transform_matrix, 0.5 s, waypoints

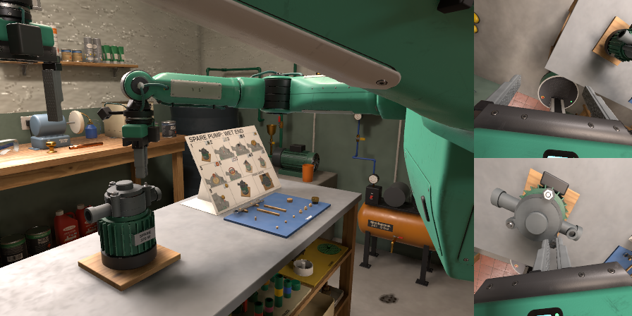R 725 -161 1055, 1 1 -100, 31 -95 -1, 12. L 657 193 1225, 0 0 -100, 0 -100 0, 110. Base. Camera 229 518 1265, 33 -92 -21, -94 -34 -1
right matrix: 0.951 0.309 0.010 0.725 0.309 -0.951 0.013 -0.161 0.014 -0.009 -1.000 1.055; gripper: 0.012
left matrix: 1.000 0.001 -0.002 0.657 0.001 -1.000 0.000 0.193 -0.002 0.000 -1.000 1.225; gripper: 0.110
base: 0.000 0.000 0.000

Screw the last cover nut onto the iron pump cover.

right matrix: 0.951 0.309 0.010 0.717 0.309 -0.951 0.013 -0.162 0.013 -0.009 -1.000 1.046; gripper: 0.000
left matrix: 1.000 0.001 -0.001 0.657 0.001 -1.000 0.001 0.193 -0.001 -0.001 -1.000 1.225
